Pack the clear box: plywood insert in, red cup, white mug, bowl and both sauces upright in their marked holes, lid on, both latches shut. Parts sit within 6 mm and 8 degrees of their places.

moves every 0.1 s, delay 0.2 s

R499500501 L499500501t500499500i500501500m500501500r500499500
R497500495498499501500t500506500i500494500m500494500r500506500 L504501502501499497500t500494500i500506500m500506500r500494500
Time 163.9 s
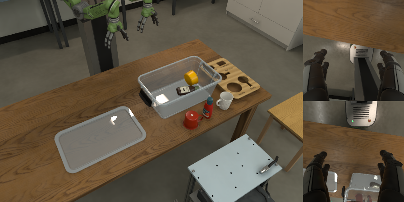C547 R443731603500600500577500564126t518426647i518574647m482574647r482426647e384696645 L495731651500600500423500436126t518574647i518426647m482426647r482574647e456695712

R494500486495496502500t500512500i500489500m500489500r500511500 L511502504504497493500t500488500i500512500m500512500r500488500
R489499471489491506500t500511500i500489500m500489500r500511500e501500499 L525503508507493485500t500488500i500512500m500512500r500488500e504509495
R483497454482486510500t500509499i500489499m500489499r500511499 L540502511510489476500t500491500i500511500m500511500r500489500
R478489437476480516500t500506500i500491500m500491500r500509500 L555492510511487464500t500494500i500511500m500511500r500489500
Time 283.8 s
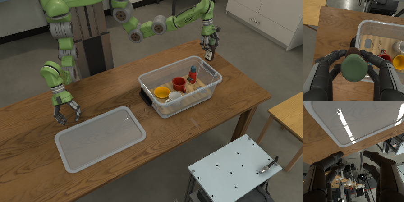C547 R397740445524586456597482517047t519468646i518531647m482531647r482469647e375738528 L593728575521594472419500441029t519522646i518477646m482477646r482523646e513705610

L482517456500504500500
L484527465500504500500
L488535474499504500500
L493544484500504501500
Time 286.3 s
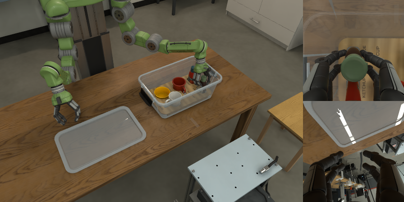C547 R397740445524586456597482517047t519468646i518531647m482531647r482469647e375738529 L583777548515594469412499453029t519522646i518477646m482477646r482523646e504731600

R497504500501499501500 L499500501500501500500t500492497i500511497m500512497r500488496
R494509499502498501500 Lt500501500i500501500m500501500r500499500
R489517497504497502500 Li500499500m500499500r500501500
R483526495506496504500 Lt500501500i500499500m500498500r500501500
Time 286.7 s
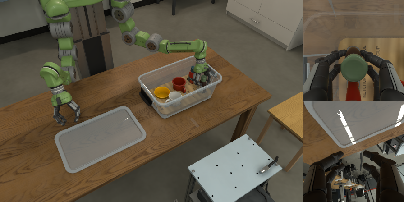C547 R396741444524587457597482518047t519468646i518531647m482531647r482469647e374738529 L583777548515594469411499454030t519523646i518476646m482477646r482524646e504731600

R477536493508494506500 Lt500501500i500498500m500498500r500501500
R473543493510491507500 L499499500t500502500i500498500m500498500r500502500
R470547493512489508500 L499494500t500509500i500491500m500492500r500509500
R468549493513488508500 L499486500t499509500m500492500
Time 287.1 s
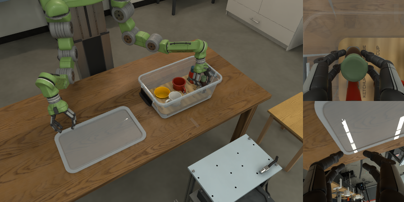C547 R388755442521593469596486524047t519468646i518531647m482531647r482469647e372739527 L583777548515594469411499454035t519525646i518474647m482474647r482526647e504731600

R467547495515486509500 L499474501i500494500
R468544497516485509500 L499464501
R477540499513487506500 L499459501502505499500r500501500
R486535500508491504500 L496459501503512498500
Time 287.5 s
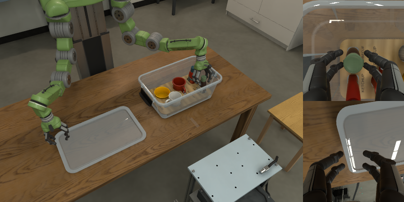C547 R374776440514599494591490541047t519468646i518531647m482531647r482469647e368739519 L583769548515594469411500454051t518534646i518466647m482467647r482534647e505729599

R493525501e501502495 L490468499506523497500e506485493
R498515501 L483479495508531496500
R500506502 L475483487508533496500
R500501501 L467481478507532496500
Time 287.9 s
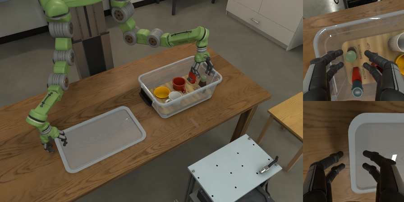C547 R368789440509599507586488549047t519468646i518531647m482531647r482469647e366738513 L579755547512595472403506477052t518534646i518466647m482466647r482534647e506721598

L459480470506530496500
L455480466505529497500
L453481465505529497500
L453483465505529497500
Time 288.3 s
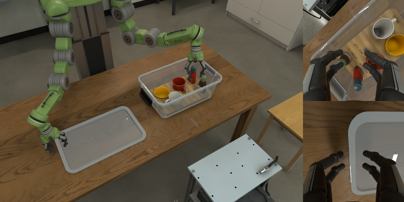C547 R369791440509599506586489549047t519468646i518531647m482531647r482469647e366739514 L564747537508597477404513524052t518534646i518466647m482466647r482534647e502717593

L452486464505530498500
L452489464504530498500e482483481
L452491464504531497500
L452493465503531497500
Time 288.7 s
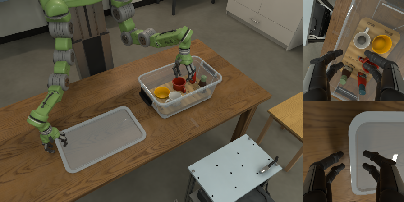C547 R368791440509599506587489549047t519468646i518531647m482531647r482469647e366739514 L543740522504598482424515564052t518534646i518466647m482466647r482534647e494712585

L452497465503532498500
L452500464503532499500
L452503464502532499500
L453506465501532498500
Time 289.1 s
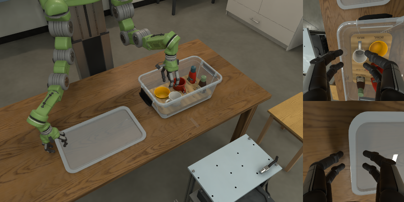C547 R368791440509599506587489549047t519468646i518531647m482531647r482469647e366738514 L522738507500599486463513592052t518534646i518466647m482466647r482534647e485708577

L454509465501532498500
L455512465501533499500
L458518467500532500500e486504476
L462523471499530500500e487509478
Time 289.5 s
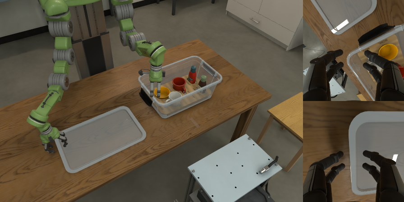C547 R368791440509599506587489549047t519468646i518531647m482531647r482469647e366738514 L498742489497600491518510598052t518534646i518466647m482466647r482534647e476708563

L467529477499529500500
L473534483499527500500
L479539490498525500500
L484545496498524500500
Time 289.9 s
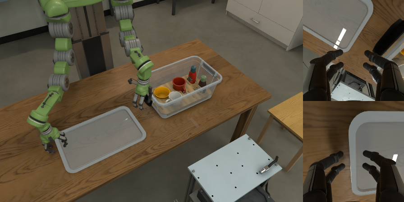C547 R368791440509599506587489549047t519468646i518531647m482531647r482469647e366739514 L484753479494600493554509584052t518534646i518466647m482466647r482534647e472711557

Re501504497 L490552504499523500500e497518500
L495554508499520500500
L498551510498515500500
L500544508498509500500
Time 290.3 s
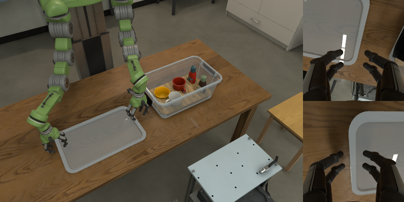C547 R368791440509599506587489549047t519468646i518531647m482531647r482469647e366740514 L478773478492600496580509559052t518534646i518466647m482466647r482534647e468720556

L501531505499504500500
L501518503
L500508502
L500502502
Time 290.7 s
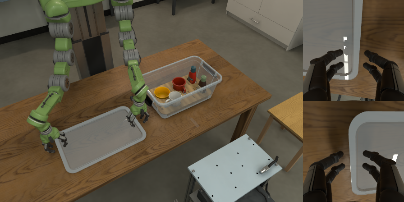C547 R368791440509599506587489549047t519468646i518531647m482531647r482469647e366740513 L477790480491599496587510549052t518534646i518466647m482466647r482534647e468730559

hold
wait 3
R501498502 L501499502
hold
L501499502
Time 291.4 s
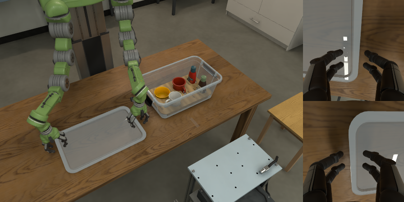C547 R368791440509599506587489549047t519468646i518531647m482531647r482469647e366740513 L477791480491599495587510549052t518534646i518466647m482466647r482534647e468731559

R501499502
hold
R501500501t500502500i500497500m500497500r500503500e501493500 L500500501t500497500i500503500m500503500r500497500e501493498
R501504501t500504500i500495500m500495500r500505500e501495500 L502504501t500495500i500505500m500505500r500495500e502494498
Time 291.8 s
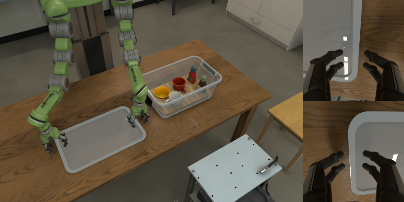C547 R369791441509599506587489549047t519468646i518531647m482531647r482469647e366740514 L478791480491599495587510549052t518534646i518466647m482466647r482534647e468731559

R502510502t500504500r500505500e501498499 L504509501i500505500m500505500e502500498
R502514502t500504500i500495500m500495500r500505500 L503514502t500495500i500505500m500505500r500495500
R501512501t500504500i500495500m500495500r500505500 L501511500t500495500i500505500m500505500r500495500
R500508501t500504500i500495500m500495500r500505500 L500507501t500495500i500505500m500505500r500495500
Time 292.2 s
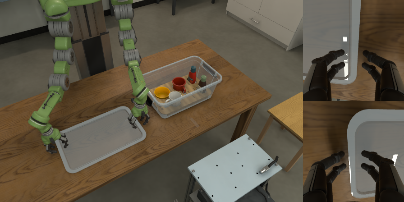C547 R369795440509599506586489549038t519472646i518527647m482527647r482474647e367739514 L479795480491599496587510549042t518529647i518471647m482471647r482530647e469730559

R500503502t500504500i500495500m500495500r500504500e501505499 Lt500495500i500505500m500505500r500496500e500500499
Rt500504500i500495500m500495500r500505500 Lt500495500i500505500m500505500r500496500
Rt500504500i500495500m500495500 Lt500495500i500505500m500505500r500496500
Rt500504500i500495500m500495500r500504500 Lt500496500i500505500m500505500r500496500
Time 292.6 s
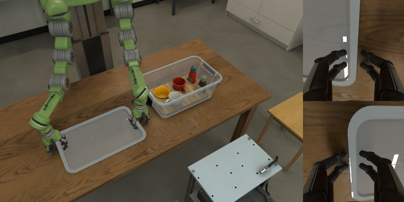C547 R369796440509599505587490549030t519476646i518522647m482522647r482478646e367740514 L479796480492600495587510549032t518524646i518476647m482476647r482525646e469730559

Ri500495500m500495500r500504500 Lt500496500i500505500m500505500r500496500
Rt500504501i500501500m500501500r500504501 Lt500496500i500502500m500505500r500496500
Rt500504501i500501500m500501500r500499501 Lt500496501i500500499m500500499r500496501
Rt500504501r500499500 Lt500496501i500499500m500499500r500496501
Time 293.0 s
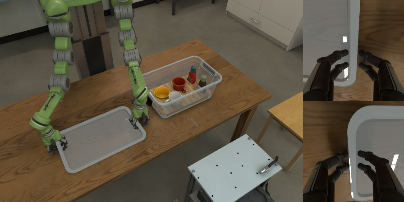C547 R369796440509599505587490549022t519480646i518518647m482518647r482482646e367741514 L479796480491600495587510549022t518519646i518480647m482480647r482521646e469730559

Rt500505500 Lt500501500r500496500
Rt500501499i500498499m500498499r500502499 Lr500495500
Rt500509496i500486495m500486495r500515495 Lr500494500
R502500503t500517492i500474488m500474488r500526488 L499500502t500499500i500502500m500502500r500499500
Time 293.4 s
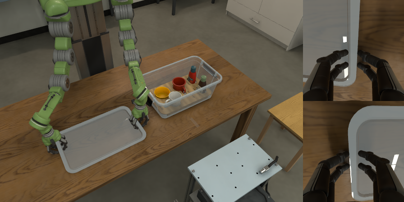C547 R369796440509600505587490549020t519483647i518519647m482520647r482481647e367741514 L479796480491600495587510549021t518516647i518479647m482479647r482517647e469730559

R501496503t500523489i500467483m500468483r500532483 L499497502t500491497i500514495m500514495r500488495
R501490502i500469484m500470484 L499491502t500482493i500525489m500526489r500477488
R501485501i500470485m500470485r500531484 L499485501t500477489i500531484m500532484r500468482
R501486502 L499486501m500530485
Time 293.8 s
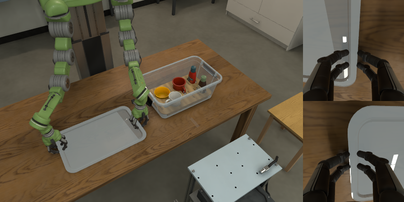C547 R369796440509599506587489549016t519484646i518516646m482516646r482484646e367741514 L479796480491600496587510549018t518516646i518482646m482482646r482516647e469731559

R501490502 L499491502
Li500529486
R501497501 L499498501
hold
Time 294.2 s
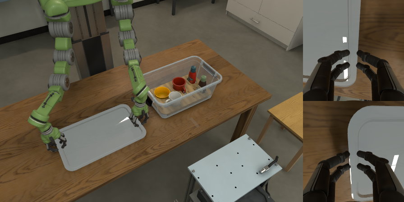C547 R369791441509599505587489549016t519484646i518516646m482516646r482484646e367739514 L479791480491600495587510549015t518515646i518483646m482483646r482515646e469729559

hold
R502494501e501492498 L500494501e501491498
R503489499 L501489500
R504480497499499500500 L503481497
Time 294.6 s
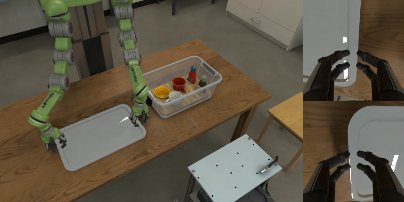C547 R369791440509599506587489549016t519484646i518516646m482516646r482484646e367739514 L479791480491600496587510549015t518515646i518483646m482483646r482515646e469729559

R506473495 L504474496
R509462492 L507461493
R511455491 L509455493500499500500
R516451491500499500500 L513451494
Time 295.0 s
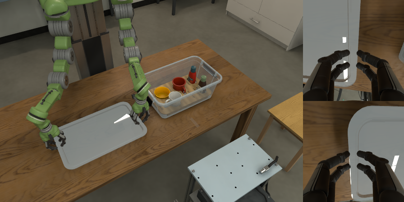C547 R371782438509599505586490550016t519484646i518516646m482516646r482484646e367734512 L481782478491599496587510549015t518515646i518483646m482483646r482515646e469723558

R522453492501498500500 L518453499500498500500
R531457494500497500500 L525456505500497500500
R538462497500496500500 L530462511500496500500
R545469502500495500500 L536469518500495501500
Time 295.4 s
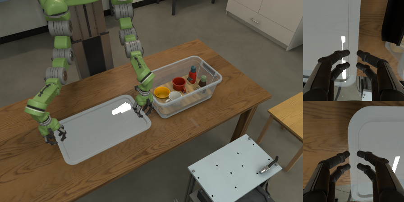C547 R379762433509599506585490551016t519484646i518516646m482516646r482484646e370720506 L487763476491599495585510551015t518515646i518483646m482483646r482515646e473711554

R551474506500495500500 L541474523500495501500
R554479510500495500500 L543479527500495500500e521493511
R555482513500495499500 L545482530500495500500
R554486518500496499500 L545485532500496500500
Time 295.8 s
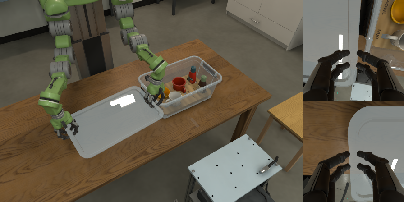C547 R398750433508600506581490557016t519484646i518516646m482516646r482484646e380709504 L504750483491599494582511557015t518515646i518483646m482483646r482515646e480704557

R553488521500497500500 L545487532500497500500
R552491524500497500500 L545490533500497500500
R551492525500497499500 L545492534500497500500
R550494528 L545493535500498500500
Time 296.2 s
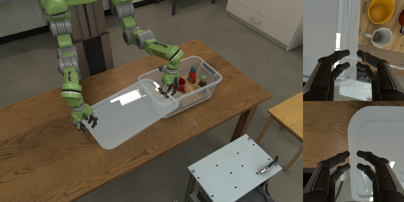C547 R422745440507600506578490562016t519484646i518516646m482516646r482484646e391703506 L524745495491599494578511561015t518515646i518483646m482483646r482515646e489701564

R549495530500499500500 L544495535
R548496531500498500500 L544496535500499500500e525498513
R547498532 L544497535500499499500e524499511
R546499533m500471486r500532483 L544499535500499499500
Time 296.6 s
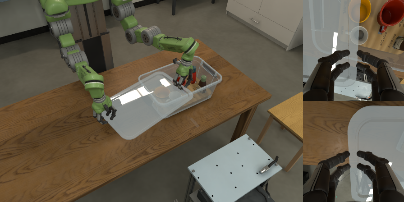C547 R443743451507600506576491564016t519484646i518516646m482516646r482484646e402701512 L544743509491599493576511563015t518515646i518483646m482483646r482515646e499699570

R544500534 L542499536
R544501535 L542500536
R542501535501499499500 L541501535
R534503528 L533502529500499499500
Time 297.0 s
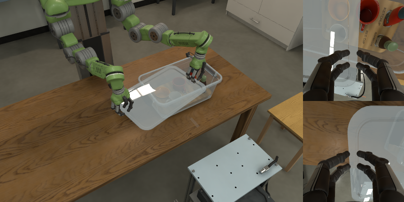C547 R464743464507600506576491565016t519484646i518516646m482516646r482484646e412700518 L564743524491599493576511564015t518515646i518483646m482483646r482515646e510698576

R524505519 L521503521
R512507509500499499500 L509505512500499499500
R503507501 L499506504
R498505499501499500500 L496504501500499500500
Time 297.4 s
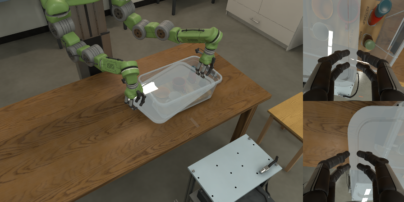C547 R479745474507600507575490566016t519484646i518516646m482516646r482484646e420700523 L578746535491599494575511565015t518515646i518483646m482483646r482515646e519697581

hold
R498499500500500499500
hold
L497498500
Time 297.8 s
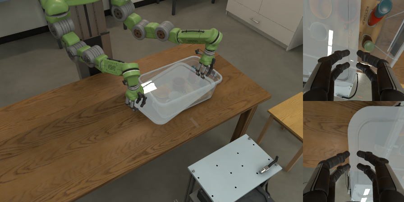C547 R479747474507599508574490566016t519484646i518516646m482516646r482484646e421701523 L578747535491599494574511566015t518515646i518483646m482483646r482515646e519698581

hold
B497505497
B491514493
Lt500478488i500528486r500470484 B485525489
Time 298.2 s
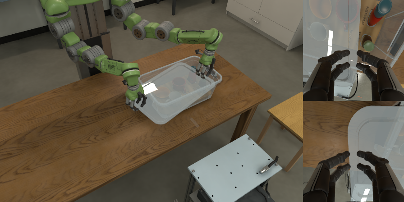C547 R479747474507599508574489566016t519484646i518516646m482516646r482484646e420701523 L578747535491599494574511566015t518515646i518483646m482483646r482515646e519698581

B480534485
B476542482
L500500503500500500500 B472548479
B469553476
